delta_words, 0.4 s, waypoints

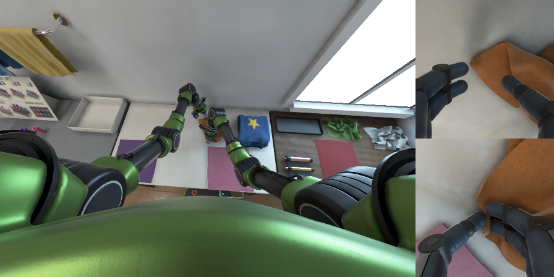R 20 866 378, 3 100 5, 51 -6 86, 0, tips 0 -7 146, 12 10 147, -12 11 147. L -51 835 530, 0 100 0, 89 0 -46, 38, tips 0 28 145, 12 -27 147, -12 -27 147. Base. Head 3 66. Camera 1665, 0 91 41, 100 0 0

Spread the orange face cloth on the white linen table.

R down 2 near 1 tipaway 0 close 1t500527483i500479490m500479491 L left 2 down 3 away 1 tipnear 1 ccw 4 tipright 1 close 1t500499500i500499500m500500500
